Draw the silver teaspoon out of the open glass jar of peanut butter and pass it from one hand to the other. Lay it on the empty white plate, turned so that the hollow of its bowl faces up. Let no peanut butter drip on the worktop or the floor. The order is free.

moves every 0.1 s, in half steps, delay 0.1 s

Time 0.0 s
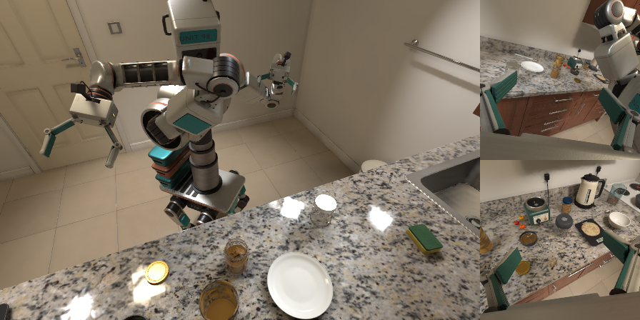C542 R396612370486549414403475501144e489581428 L541630510480507402403486519144e551699616

hold
R498494499 L500494500e501488511
R497482501e496476520 L497480501e499464529
R495466503e494458532 L497462501e495436545
R497448503499500497500e494446538 L497444503499500497500e494414549
R499438502e495444532 L497436501e495408545
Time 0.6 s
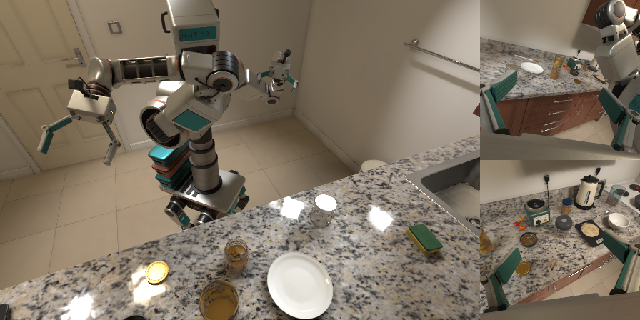C542 R395607371487549414403476501144e488576432 L540624510480507402403486519144e551690621

R503438499500500500500e499446527 L500438500500500500500e495412539
R503444497e502448520 L503446499e492422531
R503444499e501448517 L504448499e492424529
R503448499e501448515 L503452499e491428527
R503448499e501448515 L503452499e493428527
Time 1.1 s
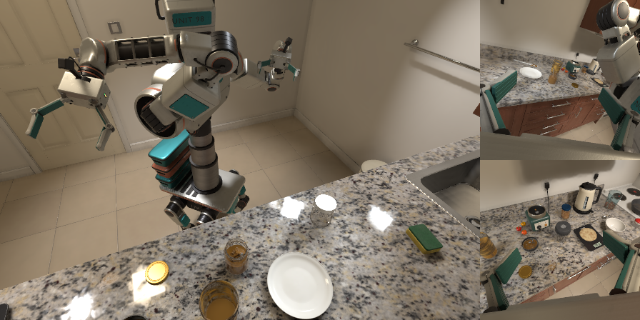C542 R396595370487549414403476501144e488564437 L541612510480507402403486519144e550672628

R503454499e502448513 L503456499e493430527
R502464501e501450509 L502466501e488436530
Re501466509 L500480500e489454526
hold
hold
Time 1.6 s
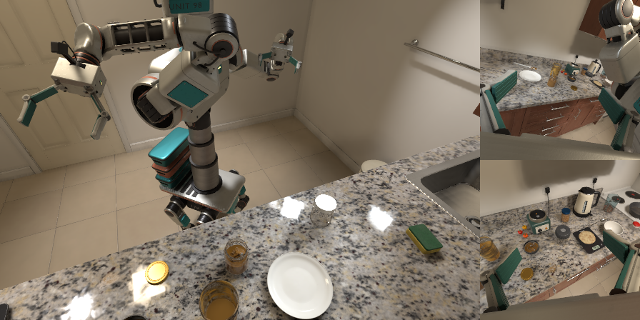C542 R396588370487549414403476501144e488556439 L541606510480507402403486519144e548661633

hold
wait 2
R504490501503504499500
R511482504505510497500
R527468509508520494500
R540460512510528491496
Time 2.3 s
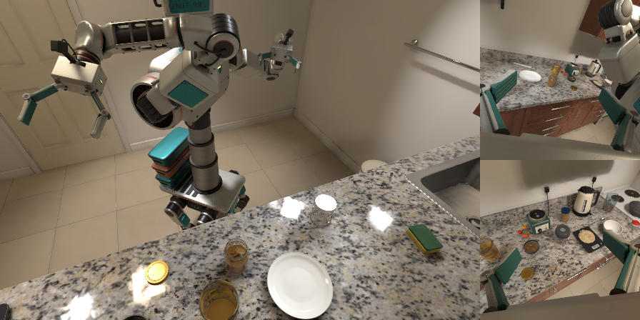C542 R397586371484551415403477504144e492560438 L541606510480507402403486519144e548661634

R559458512508536488500
R576466507506542487494
R594482498500544487500
R607500490494542487500
R616520480487538489500
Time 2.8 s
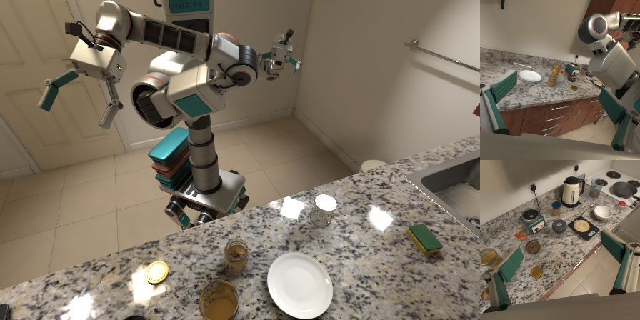C542 R411579372467556424406484530138e507587435 L541606510480507402403486519144e548661634

R615534478484532490500e539686486
R584532482488520492500e519644475
R544520488e501582465
R515508494497502497497e493542459
R526518492494502498500e486564455
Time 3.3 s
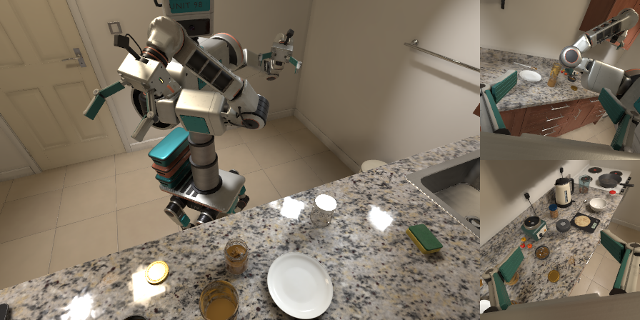C542 R429584368456552427412492547138e512614429 L541606510480507402403486519144e548661634

R565540482487506496496e485620470
R600562473482508496500
R614576469480506496500
R611584476480502496500
R609590484480496496497
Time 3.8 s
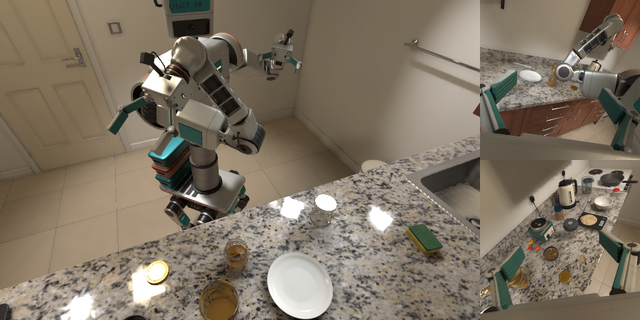C542 R445594364454545424414499551134e507646427 L541606510480507402403486519144e548661634

R608594492485492495500
R609598501487488496500
R606598512491486497500e432624547
R602600522492484497500e427614547
R598604529497482497500
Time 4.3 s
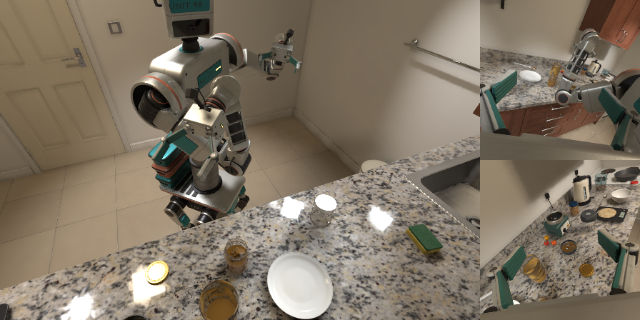C542 R467614363459536416411506546131e493675436 L541606510480507402403486519144e548661634

R595606532499480497497
R590610534503480497500
R585612535505480497496
R580618531509480499500
R573622527512482502500
